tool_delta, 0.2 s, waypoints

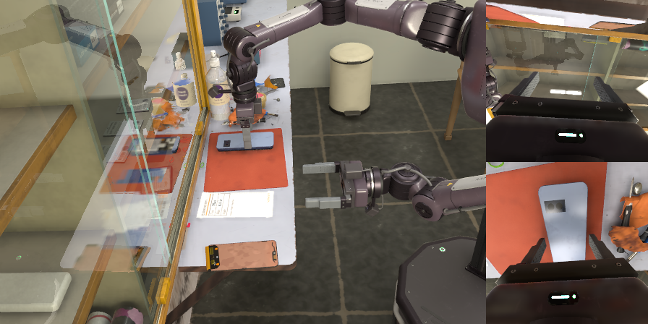R -54 773 1215, 0 100 0, 5 0 100, 86. L 86 697 869, -100 0 5, -5 0 -100, 110. Camera 1555, -5 58 81, 100 9 0

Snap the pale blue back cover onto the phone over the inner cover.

R500500499500500500460 L500500500500500500500
